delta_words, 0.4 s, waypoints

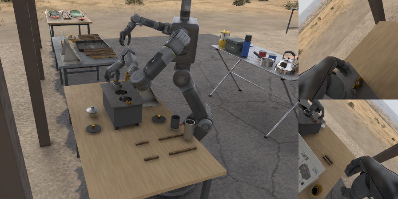R -172 541 2058, 0 100 0, -79 0 -61, 34, tips 15 22 124, 24 71 125, 6 72 125, -10 40 66, -21 39 60. L -221 671 1586, 0 100 0, 99 0 13, 40, tips 13 -17 125, 23 -71 125, 6 -72 125, -10 -41 66, -21 -39 60. Base. Camera 883, 2 45 89, 100 -4 0

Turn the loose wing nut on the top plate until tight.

R away 1 close 1t500500500i500500500m500500500r500500500l500500500 L right 11 up 12 away 16 ccw 9 close 5t502495500i500500500m500500500r500500499l500500500 B500500500
